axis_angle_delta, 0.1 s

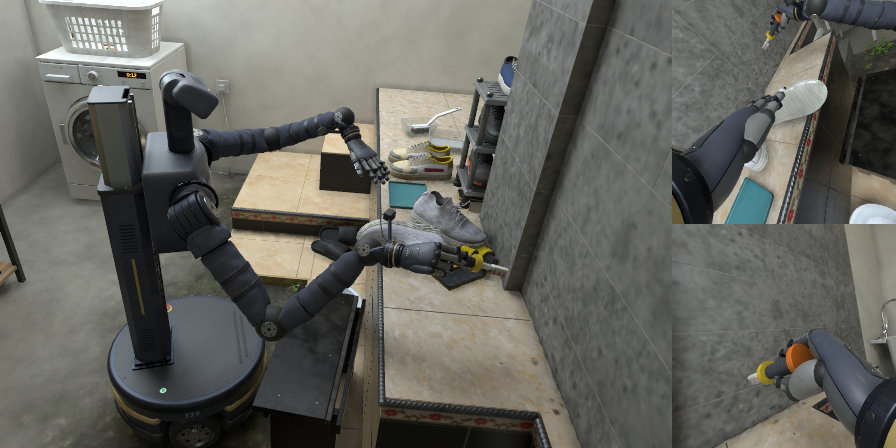R 665 -510 892, 92 -23 -31, 5 -71 70, 11, tips 14 33 123, 24 64 126, 5 54 124, -10 43 56, -22 41 51. L 605 65 817, 6 -19 -98, -32 93 -20, 30, tips 56 -104 74, 27 -144 97, 4 -153 102, -18 -145 97, -40 -123 85. Base. Camera 98 -1335 1564, 25 81 -53, 96 -26 6

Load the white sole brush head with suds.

right position: 0.0 0.0 0.0; gripper: 0.0; thumb: 0.7 3.2 -1.5; index: -0.5 -3.0 -1.5; middle: 0.1 -0.1 -0.1; ring: 0.0 -0.1 0.0; little: 0.0 0.0 0.0
left position: 0.0 0.0 0.0; gripper: 3.0; thumb: 0.0 0.0 0.0; index: 0.0 0.0 0.0; middle: 0.0 -0.1 0.0; ring: 0.0 0.0 0.0; little: 0.0 0.0 0.0
base: -0.1 0.0 0.2
